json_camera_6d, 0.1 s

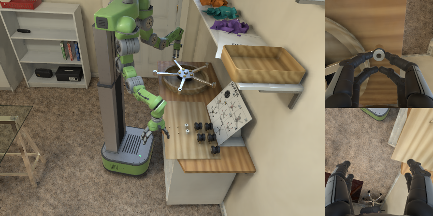R -41 173 1333, -7 75 65, 93 -19 32, 126, tips 18 -74 147, 18 74 147, -18 74 147, -18 -74 147. L 134 -515 2283, -7 76 65, 4 -65 76, 23, tips 19 19 146, 18 -20 146, -18 -8 142, -18 8 142. Base. Camera 1978, 7 -75 -65
{"right": {"position": [-0.041, 0.173, 1.333], "rotation": [-0.369, -0.628, 0.686, 0.927, -0.191, 0.323], "gripper": 0.126, "thumb": [0.018, -0.074, 0.147], "index": [0.018, 0.074, 0.147], "middle": [-0.018, 0.074, 0.147], "ring": [-0.018, -0.074, 0.147]}, "left": {"position": [0.134, -0.515, 2.283], "rotation": [-0.997, -0.082, -0.014, 0.043, -0.649, 0.760], "gripper": 0.023, "thumb": [0.019, 0.019, 0.146], "index": [0.018, -0.020, 0.146], "middle": [-0.018, -0.008, 0.142], "ring": [-0.018, 0.008, 0.142]}, "base": [0.000, 0.000, 0.000]}

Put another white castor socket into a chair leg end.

{"right": {"position": [-0.041, 0.173, 1.333], "rotation": [-0.369, -0.629, 0.685, 0.927, -0.192, 0.323], "gripper": 0.126, "thumb": [0.018, -0.074, 0.147], "index": [0.018, 0.074, 0.147], "middle": [-0.018, 0.074, 0.147], "ring": [-0.018, -0.074, 0.147]}, "left": {"position": [0.135, -0.526, 2.274], "rotation": [-0.997, -0.082, -0.014, 0.043, -0.649, 0.760], "gripper": 0.033, "thumb": [0.019, 0.026, 0.146], "index": [0.018, -0.026, 0.146], "middle": [-0.018, -0.019, 0.144], "ring": [-0.018, 0.019, 0.144]}, "base": [0.000, 0.000, 0.000]}
